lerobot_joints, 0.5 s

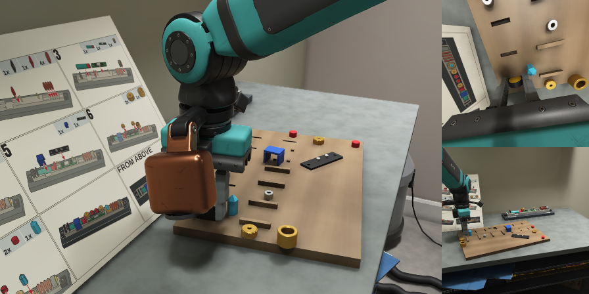R joints 1 -4 122 0 62 -114, 575 -5 30, 0 0 -100, -92 -40 0, 28. Camera 218 395 358, 58 -71 -40, -77 -64 1
{"j1.pos": 0.7, "j2.pos": -3.6, "j3.pos": 122.0, "j4.pos": 0.2, "j5.pos": 61.6, "j6.pos": -114.2, "grip.pos": 26}

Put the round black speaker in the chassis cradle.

{"j1.pos": 2.6, "j2.pos": -5.1, "j3.pos": 114.7, "j4.pos": -0.1, "j5.pos": 70.4, "j6.pos": -98.3, "grip.pos": 21}
